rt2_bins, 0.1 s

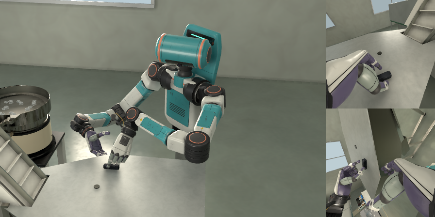R 448 -44 1216, -36 89 28, 38 41 -83, 93, tips 15 -10 122, 21 103 119, 4 105 123, -13 105 119, -28 101 98. L 511 84 1226, 30 -30 -91, -71 -71 0, 20, tips 15 -20 122, 15 -74 123, 6 -36 87, -9 -31 78, -19 -33 70. Camera 1252 1311 2229, -57 -68 -46, -77 63 2

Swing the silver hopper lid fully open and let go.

0 129 129 129 128 128 128 0 128 128 128 128 128 128 128 128 128 128 128 128 128 128 128 129 127 124 128 128 128 226 128 126 128 128 129 127 128 128 128 128 128 128 128 128 128
